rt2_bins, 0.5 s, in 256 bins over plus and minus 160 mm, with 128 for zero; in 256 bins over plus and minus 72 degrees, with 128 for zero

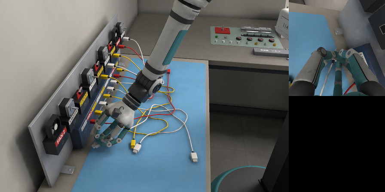R 788 58 48, 70 33 -63, 23 -94 -24, 7, tips 0 -9 142, 7 -1 142, 5 9 143, -4 15 144, -12 -12 144. Camera 723 708 688, -10 -80 -59, -99 14 -1

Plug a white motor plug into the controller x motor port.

0 124 119 151 133 121 89 249 128 128 128 128 128 128 128 128 128 128 128 128 128 128 128
